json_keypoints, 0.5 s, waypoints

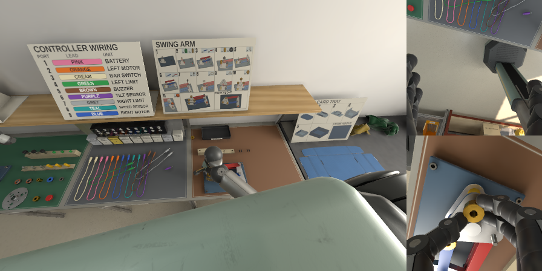R 356 -112 888, 0 0 -100, 95 30 0, 15, tips 0 -16 144, 23 12 146, 0 16 146, -23 78 145. L 361 429 1403, 0 0 -100, 0 -100 0, 126, tips 0 76 145, 23 -74 147, 0 -74 147, -23 -74 147. Base. Head -13 56. Camera 122 -15 1639, 54 -13 -83, -22 -97 0
{"right": {"points": [356.3, -112.0, 1007.5, 340.0, -116.9, 887.5, 373.0, -106.6, 887.6], "thumb": [0.0, -16.5, 144.0], "index": [23.0, 11.6, 145.5], "middle": [0.0, 15.8, 145.8], "ring": [-23.0, 78.5, 144.9]}, "left": {"points": [361.1, 429.3, 1523.0, 360.9, 356.0, 1403.1, 360.8, 502.1, 1402.8], "thumb": [0.0, 75.7, 144.9], "index": [23.0, -74.0, 146.5], "middle": [0.0, -74.0, 146.5], "ring": [-23.0, -74.0, 146.5]}, "base": [0.0, 0.0, 0.000], "head": [-0.227, 0.976]}

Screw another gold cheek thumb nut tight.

{"right": {"points": [348.2, -110.2, 1007.5, 341.6, -102.3, 887.5, 355.8, -117.5, 887.5], "thumb": [0.0, 7.1, 132.2], "index": [23.0, -5.7, 137.6], "middle": [0.0, -2.8, 138.0], "ring": [-23.0, 78.6, 144.9]}, "left": {"points": [361.2, 428.8, 1523.0, 361.1, 355.7, 1403.1, 361.0, 501.8, 1402.9]}, "base": [0.1, 0.0, 0.000], "head": [-0.225, 0.976]}
